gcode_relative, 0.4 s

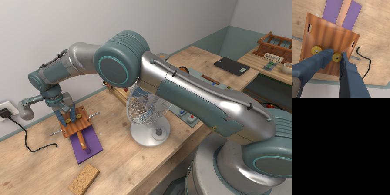R 716 284 102, 2 12 -99, 17 98 12, 23. Base. Camera 134 323 658, 49 -52 -70, -75 -66 -4

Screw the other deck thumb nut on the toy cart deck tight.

G91 G1 X7.6 Y-6.0 Z0.7 A-0.4 B-0.5 C-48.7 S19.1
